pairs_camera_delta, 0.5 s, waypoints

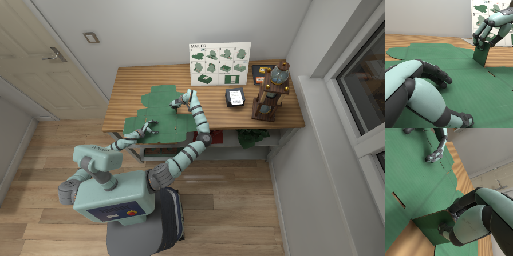R -114 -145 1332, -5 23 97, -100 -1 -5, 3, tips 14 35 101, 18 48 103, 4 53 104. L -246 -4 1313, 83 12 55, 11 92 -37, 58, tips 15 -4 104, 18 -74 105, 4 -75 105. Base. Camera 2001, -8 -47 -88

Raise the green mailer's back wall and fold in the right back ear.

R: position x=-12 y=+0 z=+2 rotation rx=-0.2 ry=+15.1 rz=-8.3 grip=-3 thumb thumb_x=+1 thumb_y=+14 thumb_z=-6 index index_x=-1 index_y=-11 index_z=-3 middle middle_x=+0 middle_y=-7 middle_z=-2 | L: position x=+2 y=+5 z=+10 rotation rx=-0.4 ry=-0.5 rz=+0.7 grip=+1 thumb thumb_x=-24 thumb_y=+2 thumb_z=-4 index index_x=+0 index_y=-1 index_z=+0 middle middle_x=-4 middle_y=+4 middle_z=+1 | base forward=+0 left=+0 turn_left=+0.0
